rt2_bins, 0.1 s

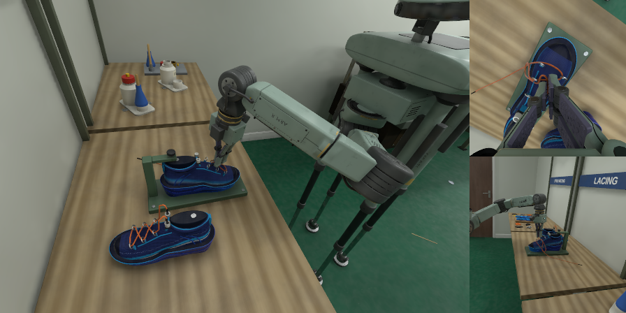R 705 -99 133, 8 -11 -99, -33 94 -13, 2. Base. Camera 954 359 577, -43 -64 -64, -87 48 10

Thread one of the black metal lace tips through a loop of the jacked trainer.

0 130 128 129 125 129 133 254 128 128 128
